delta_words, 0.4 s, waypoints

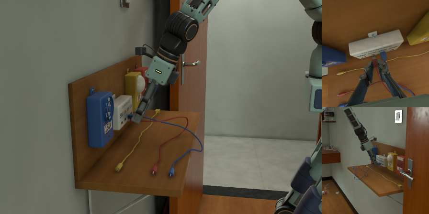R -65 275 977, -43 90 8, 17 -1 99, 17. Camera 368, 0 25 97, 100 0 0

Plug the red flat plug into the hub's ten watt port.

R left 4 up 1 away 1 close 17
